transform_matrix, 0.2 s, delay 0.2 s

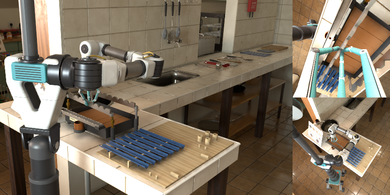R 449 -35 165, -4 2 -100, 86 -51 -5, 1, tips 0 -11 199, 2 4 197, -3 4 197. Base. Camera -1115 -669 743, 93 20 -31, 21 -98 2
matrix: 0.506 0.861 -0.042 0.449 0.862 -0.506 0.018 -0.035 -0.006 -0.045 -0.999 0.165; gripper: 0.001; thumb: 0.000 -0.011 0.199; index: 0.002 0.004 0.197; middle: -0.003 0.004 0.197
base: 0.000 0.000 0.000

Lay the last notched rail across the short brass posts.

matrix: 0.480 0.876 -0.044 0.448 0.877 -0.480 0.014 -0.034 -0.009 -0.045 -0.999 0.166; gripper: 0.011; thumb: 0.000 0.006 0.192; index: -0.012 -0.007 0.189; middle: 0.013 -0.007 0.189
